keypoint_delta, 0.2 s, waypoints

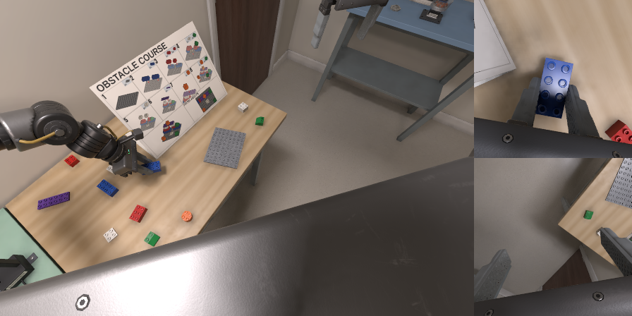R 240 291 479, 0 100 0, -96 0 -27, 110. L -299 627 303, 34 94 8, 27 -1 -96, 30. Camera 684, 0 88 47, 100 0 0

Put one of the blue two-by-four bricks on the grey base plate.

R501501501 L550496507486502542496502481
